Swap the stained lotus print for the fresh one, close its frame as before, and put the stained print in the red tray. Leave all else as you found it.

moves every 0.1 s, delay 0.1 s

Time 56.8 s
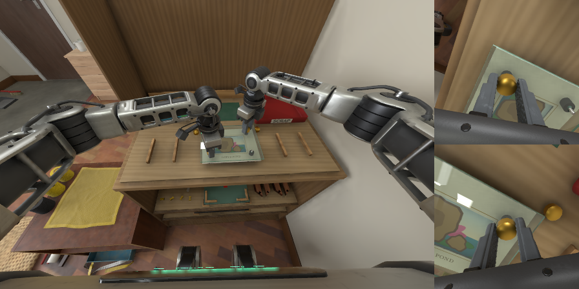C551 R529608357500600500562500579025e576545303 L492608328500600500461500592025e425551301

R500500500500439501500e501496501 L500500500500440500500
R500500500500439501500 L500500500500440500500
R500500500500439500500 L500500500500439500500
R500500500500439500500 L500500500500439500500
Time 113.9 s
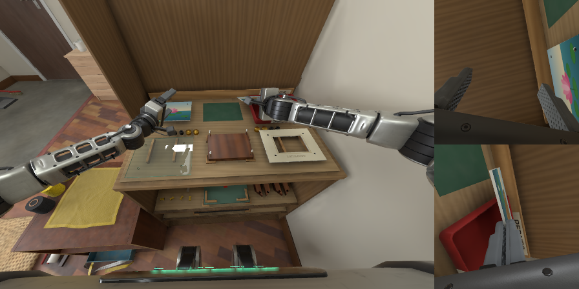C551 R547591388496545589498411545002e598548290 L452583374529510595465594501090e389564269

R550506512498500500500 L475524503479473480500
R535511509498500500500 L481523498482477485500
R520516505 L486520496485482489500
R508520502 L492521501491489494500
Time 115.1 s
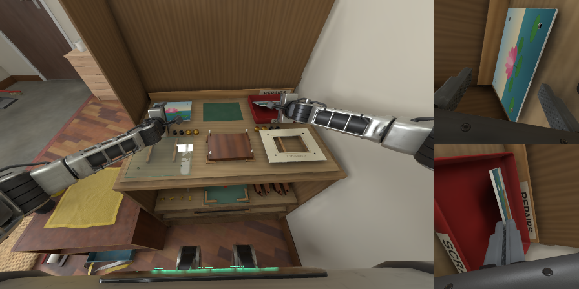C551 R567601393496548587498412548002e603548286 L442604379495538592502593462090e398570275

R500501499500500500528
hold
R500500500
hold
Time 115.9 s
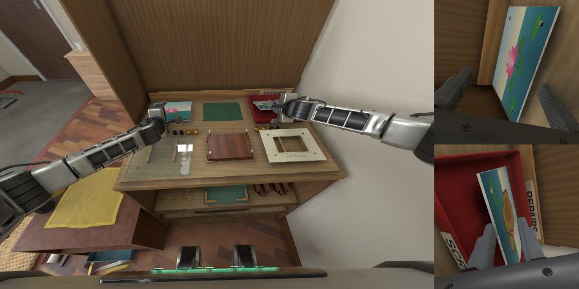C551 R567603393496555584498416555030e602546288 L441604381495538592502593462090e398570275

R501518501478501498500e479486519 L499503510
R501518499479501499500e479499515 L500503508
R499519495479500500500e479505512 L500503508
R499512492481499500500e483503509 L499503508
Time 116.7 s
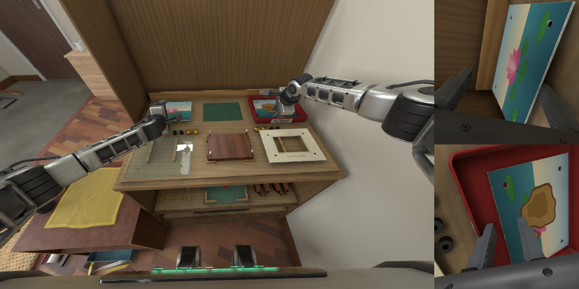C551 R567610388498590543496457590030e588540299 L440606387496538592502593462090e402570278

R498464486488500500500
R493469483488500499500
R484477478490500499500
R474486471491500500500
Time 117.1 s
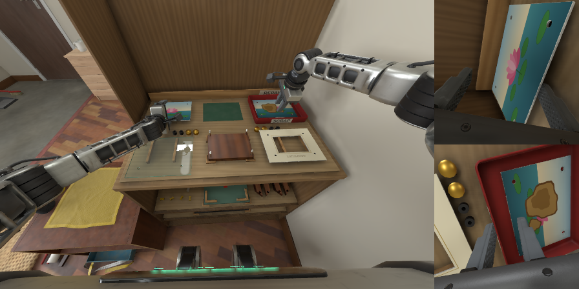C551 R565595382499596527495473596030e589532300 L440606387496538592502593462090e402570278

R466492462491500500500e506488498
R459495456491500499500e503489498
R456495453491500499500e499489500
R456495454491499500500
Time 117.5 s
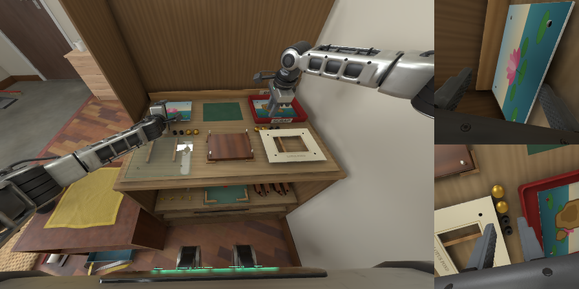C551 R549592365500599515495485599030e591527299 L440606387496538592502593462090e402570278

R458495455490499500500
R462495460491500500500
R471497470494500500500
R482498482496500500500
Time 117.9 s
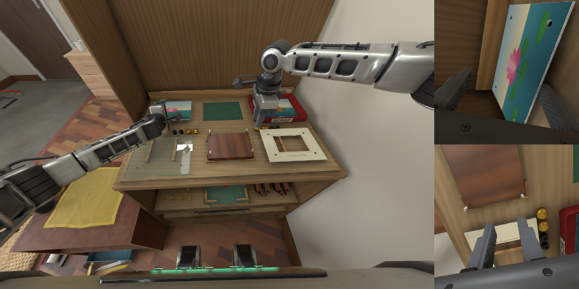C551 R533589347500600502495498600030e588524300 L440605387496538592502593462090e401569279

R492499492
hold
hold
R500501500500500500540 L501500500500500500460
R500501500500500500540 L500500500500500500460
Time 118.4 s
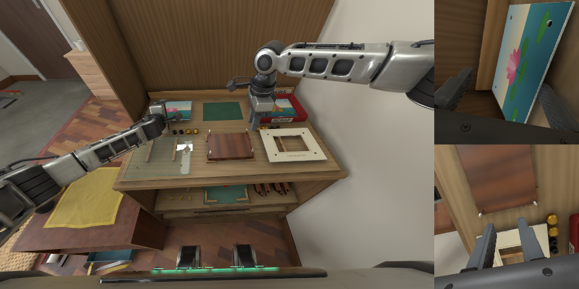C551 R530588344500600500495500600030e586523301 L440605387496538592502593462090e401569279

R500500500500500500540 L500500500500500500460
R500500500500500500540 L500500500500500500460
R500500500500500500540 L500500500500500500460
L500500500500500500479
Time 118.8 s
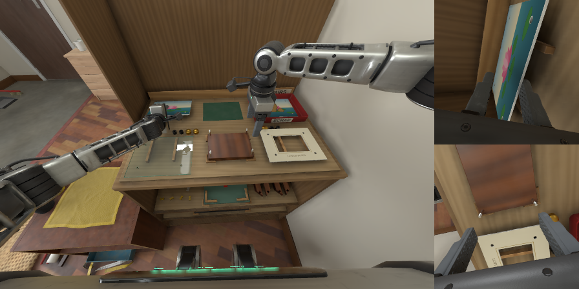C551 R529588344500600500495500600099e586524301 L440605387496538592502593462021e402569279

hold
hold
L500501499
L500495494503500500500e497499495
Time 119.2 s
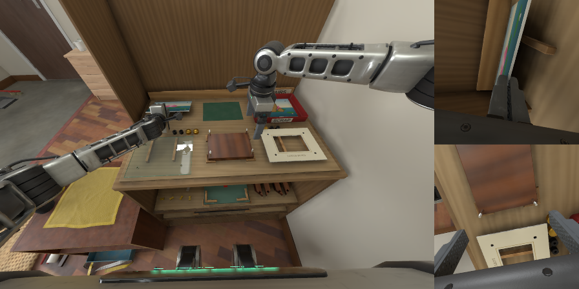C551 R529588344500600500495500600110e586524301 L440605387496537593502593463002e402570279

L501487487509500501500e493503488
L506482481513500501500
L513482476513500500500
L525488470511500500500
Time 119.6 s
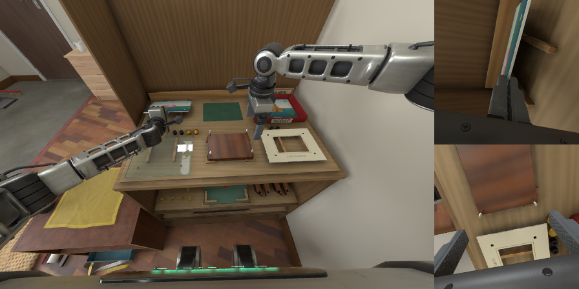C551 R530589344500600500495500600110e586524301 L441602382495527596501596473002e399572274

L537494465508500501500
L545498462506500501500
L546499462506500500500
L547500462505500500500e523520493
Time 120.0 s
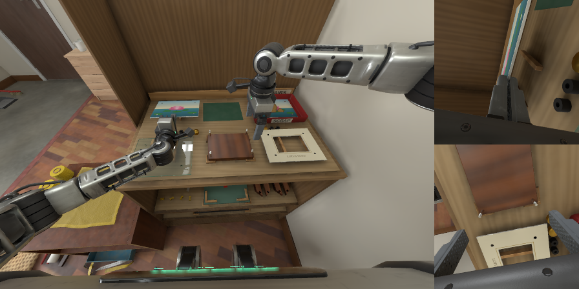C551 R529589344500600500495500600110e586524301 L456598367495515599500599485002e403579268

L548500462505500500500e527519494
L549500463504500500500e531519494
R500500500 L549502463503500500500e534519493
L550502465503500500500e537517494
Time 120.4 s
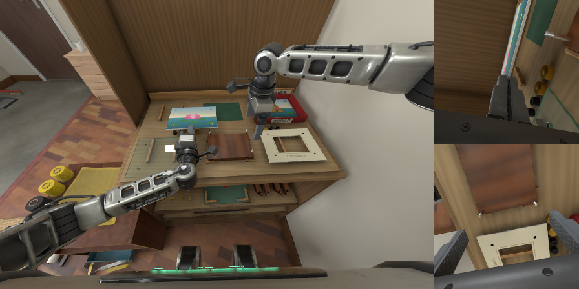C551 R529589344500600500495500600110e586524301 L476598351495508600501600492002e414588265

L550502466
L550502467502500501500
L549502468
L542502473501500500500
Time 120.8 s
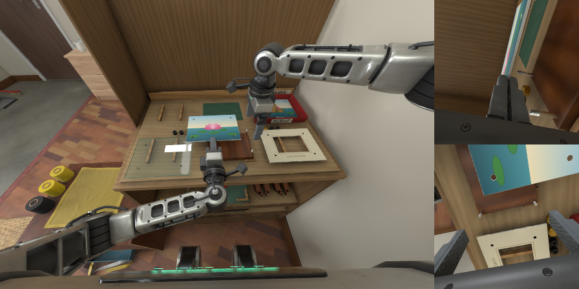C551 R529589344500600500495500600110e586524301 L497599336495504600500600496002e431595261

L532503480
L519506488
L508510495
L502508499
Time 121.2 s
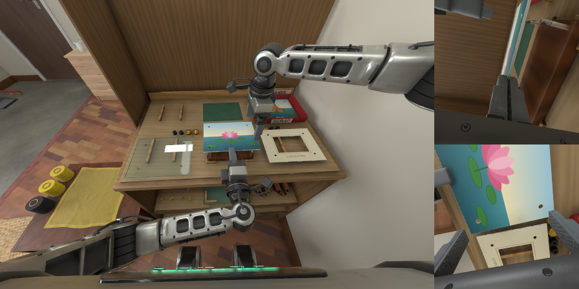C551 R529589344500600500495500600110e586524301 L511601327495504600500600496002e444598258

L500504500
hold
L500500500501500500500
hold
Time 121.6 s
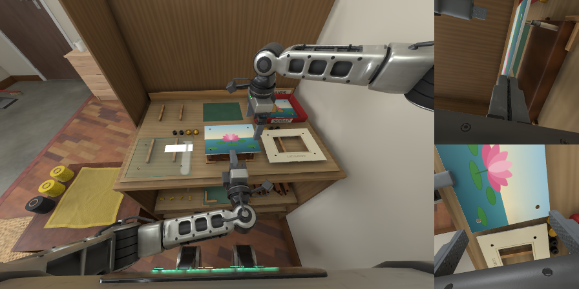C551 R529589344500600500495500600110e586524301 L512603326495504600500600496002e444598257

hold
L499502500
L498505499
L498507499
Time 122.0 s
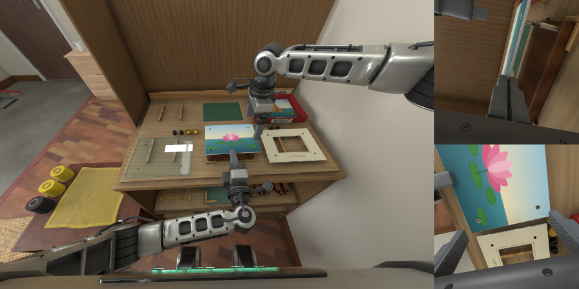C551 R529589344500600500495500600110e586524301 L512603326495503600500600497002e444598257

L499507500e500499502
L499507500e500499503
L500507500498500500500
L500508500494500500500
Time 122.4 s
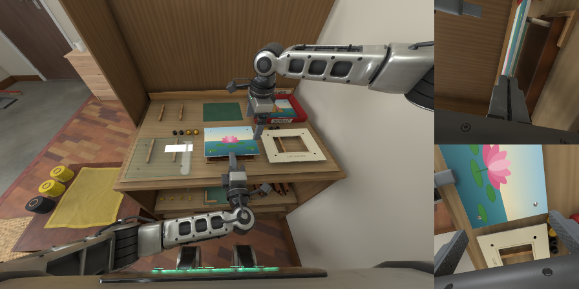C551 R529589344500600500495500600110e586524301 L511606326495503600500600497002e444598258

L500508500491500499500
L500506500493500499500
hold
hold
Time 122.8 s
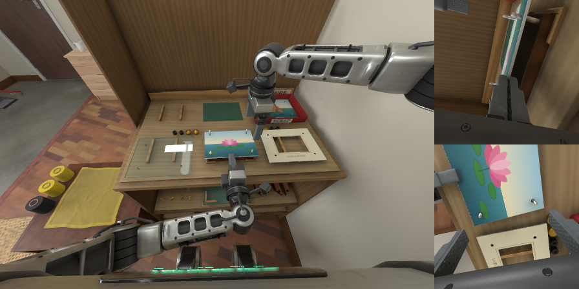C551 R529589344500600500495500600110e586524301 L511609326495512599501599488002e444598257

hold
R500500500500500500460 L500500499500500500540
R500500500500500500460 L500500499500500500540
R500500500500500500460 L500500499500500500540
R500500500500500500486 L500500500500499500514
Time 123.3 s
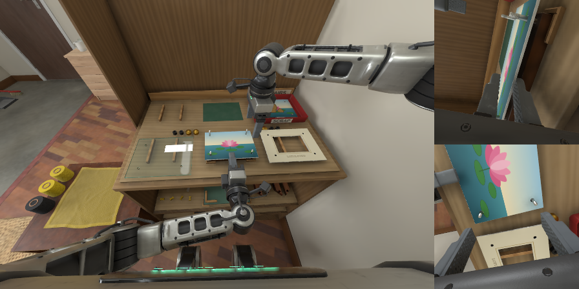C551 R529589344500600500495500600074e586524301 L511609326495513599501599487034e444598257

hold
L500500500500500500500
R502501500500504500500 L500499498
R506503500500512500500 L500499495
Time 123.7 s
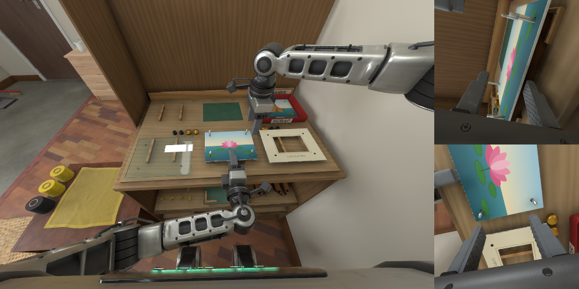C551 R529589344500600500495500600060e586524301 L511609326494513599501599487048e444598257

R512507500500523500500 L501499489499500500500
R517510500500534500500 L501498481498500500500
R521511499500541500500 L501492480494500500500
R523512499500544500500e514502492 L501484486488500500500e501502494
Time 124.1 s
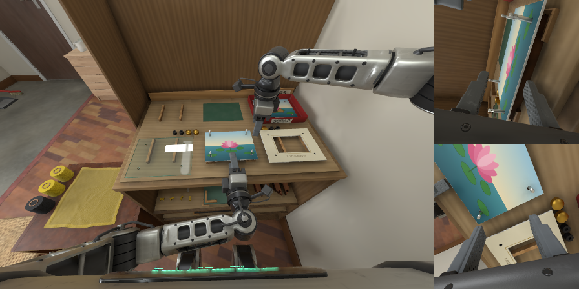C551 R534592344500600500526500596060e589526299 L512609321495514599501599486048e444599254

R523512500500544500500e513501492 L499476494483500498500e505500499
R522512500500544500500e512503492 L496473500480501496500e506499502
R522512499500544500500e513505492 L491475507483503491500
R522512500500544500500e511504493 L483480517490505485500
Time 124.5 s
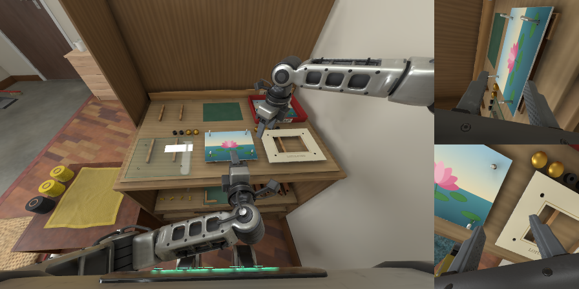C551 R544597344500600500579500561060e595527296 L511600318496537593504593463048e445599253

R518510500500537500500 L473487529496507479500
R513507500500527500500 L465490538499508473500
R508504500500516499500 L461491542499509470500
R504502500500507499500 L460493542496509471500
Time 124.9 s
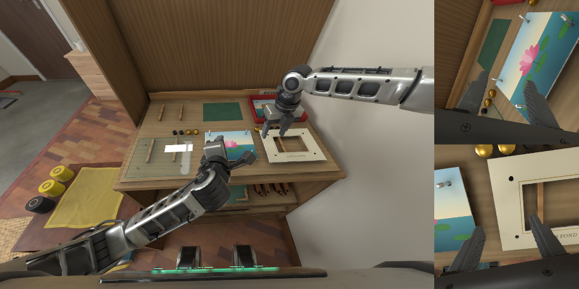C551 R551601343500600500599501512060e600528293 L500593329517544588526584453048e430598255

L457496540490508479500
L454500537484506491500
L453504531479504505500
L455510521475502518500
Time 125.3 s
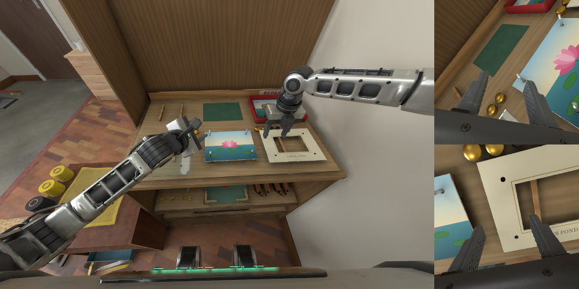C551 R553602343500600500600500505060e600529292 L482591346540547579543567439048e406586260

L459514512471503525500
L464515505468504528500
L466514501466505526500
L468512498463506522500
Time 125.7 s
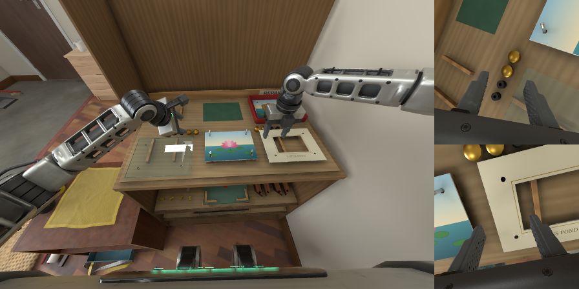C551 R552602343500600500600500505060e600529292 L464596353520584551521547414048e401570278

L473509497466506515500
L481505497474505508500
L489504497484502504500
L495502499
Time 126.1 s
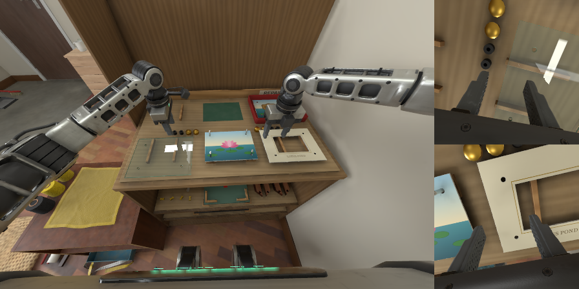C551 R552602343500600500600500506060e600529292 L452600352501600505506505400048e411560292

L499501500499500500500
hold
hold
R500510500
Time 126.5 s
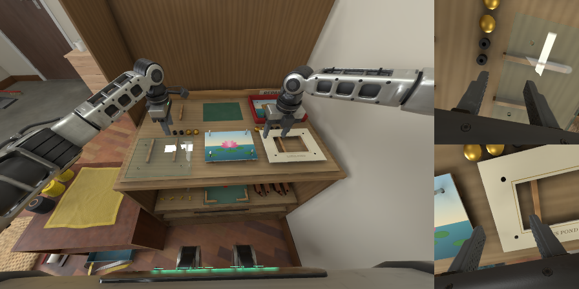C551 R552602343500600500600500506060e600529292 L451601352500600500505500400048e412559293

R500520500
R500526500
R499525500
R500521500
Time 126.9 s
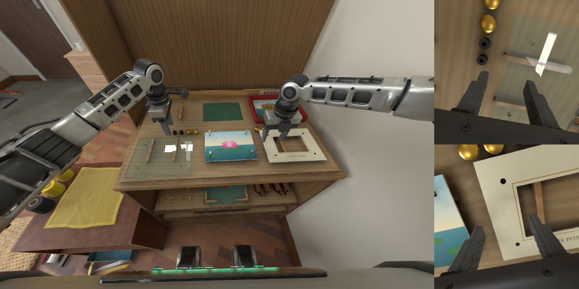C551 R552609343500600500600500506060e599532293 L451601352500600500505500400048e412559293

R500514500
R500507500
hold
hold
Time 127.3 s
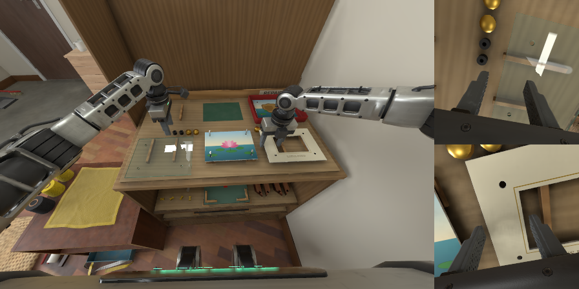C551 R552615343500600500600500506060e598535294 L451601352500600500505500400048e412559293

hold
R500500500500500500484
hold
hold
hold
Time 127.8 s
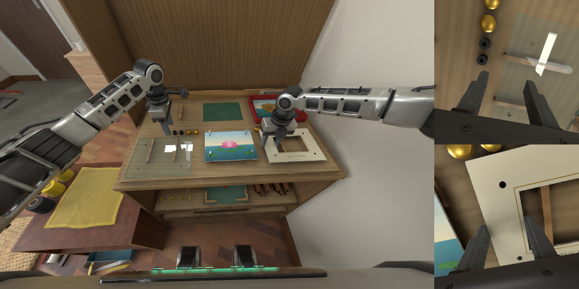C551 R552615343500600500600500506047e598535294 L451601352500600500505500400048e412559293

R500494500
R500484500
R499475501e503486499
R497471500
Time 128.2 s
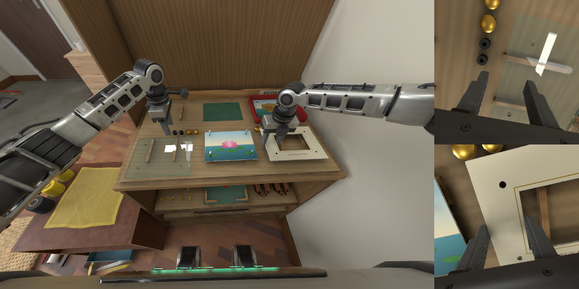C551 R552611343500600500600500506047e598534293 L451601352500600500505500400048e412559293

R491474500
R481484499
R468493499
R456497499
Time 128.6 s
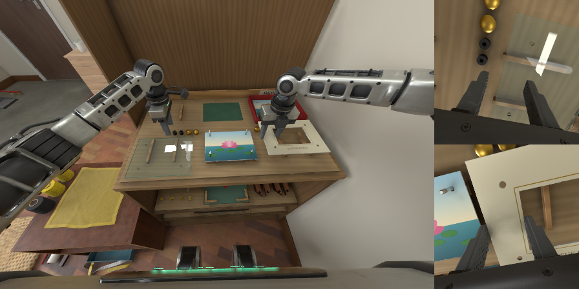C551 R546602343500600500600500506047e597529294 L451601352500600500505500400048e412559293

R448499498e466498520
R444500498
R443500498
R443500498
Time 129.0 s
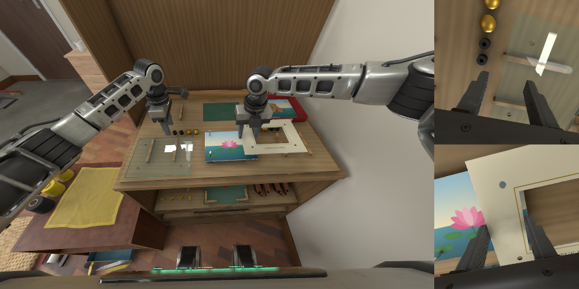C551 R524602343501600500600499506047e584529302 L451601352500600500505500400048e412559293

R444500498
R444500498e453501509
R449500498
R458500499
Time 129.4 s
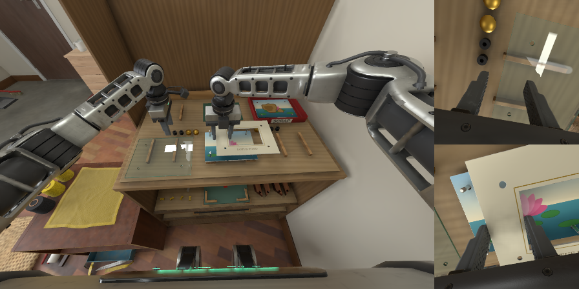C551 R500602342501600499600499506047e564532308 L451601352500600500505500400048e412559293

R471503499
R485507500
R495508500
hold
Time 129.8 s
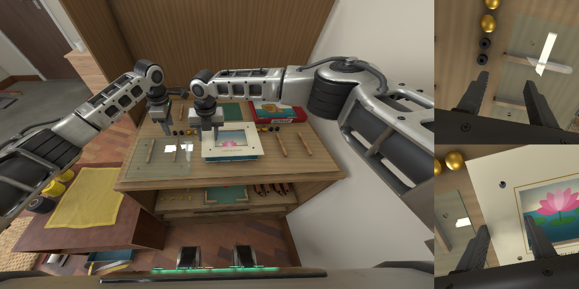C551 R489604342500600500600500506047e552533308 L451601352500600500505500400048e412559293

hold
hold
R501502500
R501505500
R501507500
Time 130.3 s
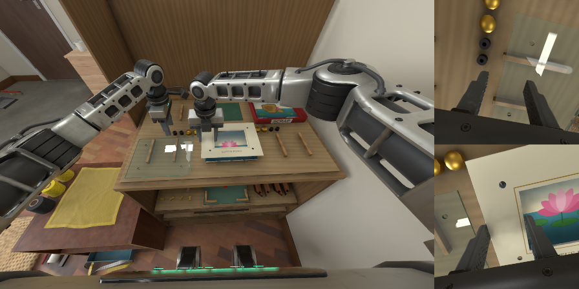C551 R489605342500600500600500506047e551534308 L451601352500600500505500400048e412559293

R500508500
R500511500
R500513500
R500513500
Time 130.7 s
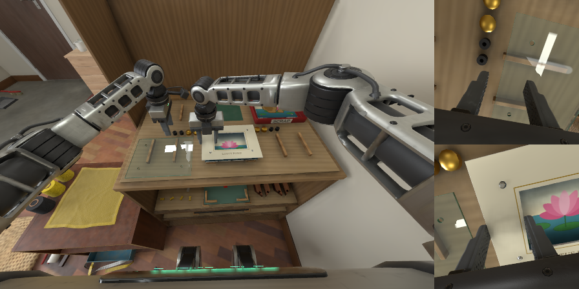C551 R490609342500600500600500506047e551537308 L451601352500600500505500400048e412559293

R500513500
R500508500
R500503500
hold
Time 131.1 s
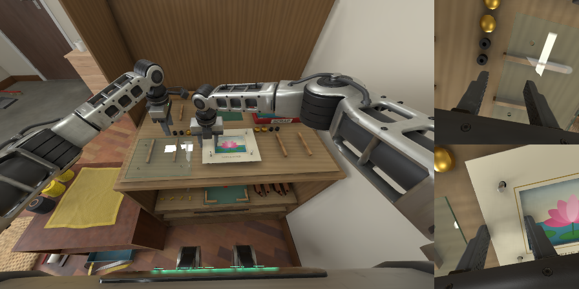C551 R490614342500600500600500506047e550539308 L451601352500600500505500400048e412559293

hold
R500500500500499500513 L500500500500500500484
hold
hold
hold
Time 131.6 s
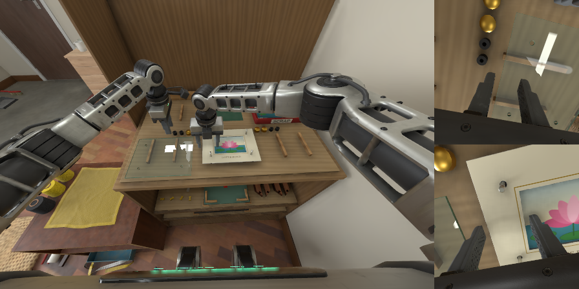C551 R489614342500600500600500506060e550539308 L451601352500600500505500400032e412559293

R500495500 L499500506
R500485500 L499500518
R501476500e506484502 L499503525
R502472501e506481502 L499508525
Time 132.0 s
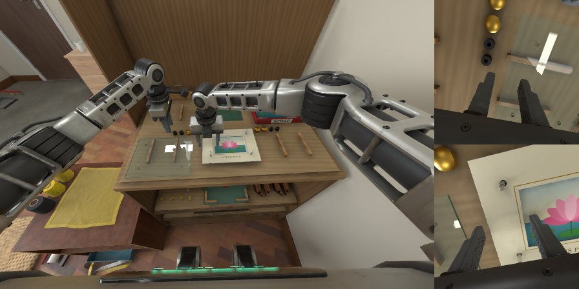C551 R490611342500600500600500506060e550538308 L451601356500600500505500400032e414558295

R508476503500496500500 L499514519
R516485506500491500500 L500519509
R528494510500484500500 L500517502
R541498515500476500500 L499509500
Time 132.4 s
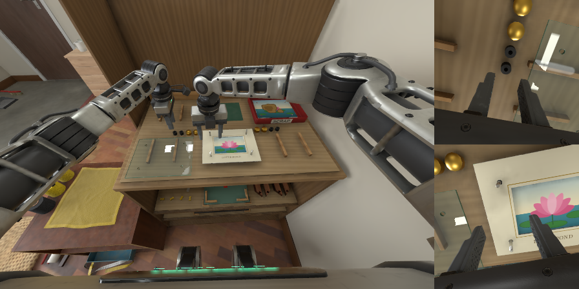C551 R493602343500600500599500513060e555532309 L451607363500600500505500400032e421556298

R550499518499471500500
R555500520499469500500e534498495
R556501520500468500500e535497492
R557500521500467500500e532499491
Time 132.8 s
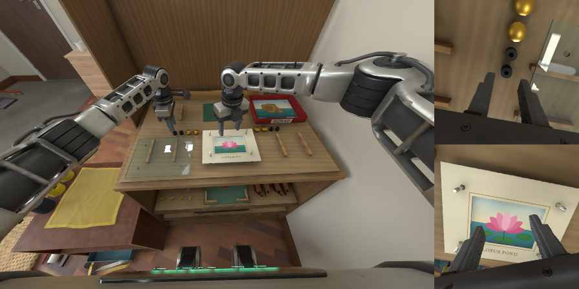C551 R513601350500600499587500550060e569531307 L450609363500600500505500400032e421557297

R557500521500467500500e526500492
R557500521500467500500
R557501520500467500500
R557501520500467500500
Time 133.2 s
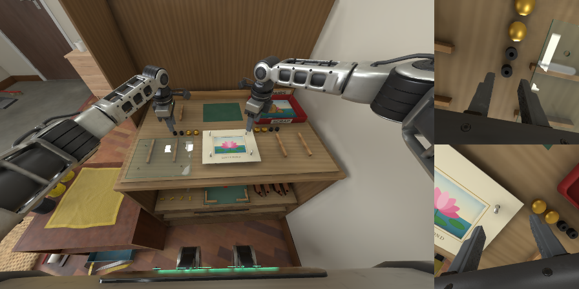C551 R537601359499600500554501584060e581532303 L450609363500600500505500400032e421557297

R554500519501468499500
R550501518501470499500
R540504515500476500500
R526510510500484500500
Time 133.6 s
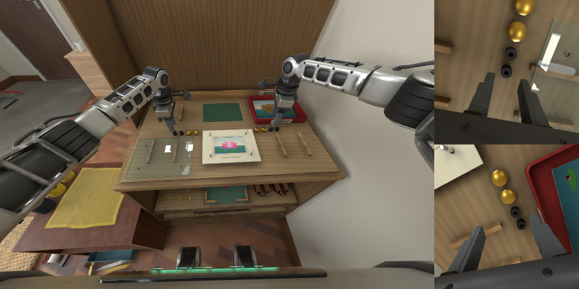C551 R561602367500600500510500599060e586534301 L450609363500600500505500400032e421557297

R513515505500491500500
R505518502
R501515501501499499500
hold
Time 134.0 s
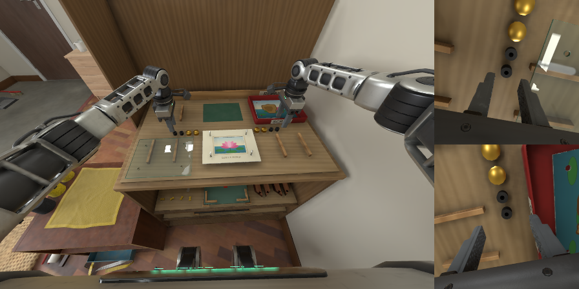C551 R568607370499600499495501600060e584538301 L450609363500600500505500400032e421557297

R499502500500500500500
hold
hold
R500499500500500500472
